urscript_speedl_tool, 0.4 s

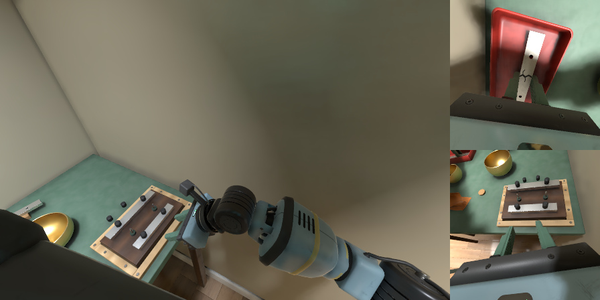R -129 467 250, -72 67 18, 24 0 97, 44. L -824 555 55, 0 100 0, 90 -1 -44, 23. Base. Camera 1428, 0 64 77, 100 0 0

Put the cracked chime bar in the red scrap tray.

speedl(in_tool([0.000, 0.000, 0.000, 0.00, 0.00, 0.00]), a=5) # right
rq_move(154) # right
speedl(in_tool([0.001, 0.000, 0.010, 0.00, 0.00, 0.00]), a=5) # left
rq_move(255) # left
set_base([0.000, 0.000, 0.000])
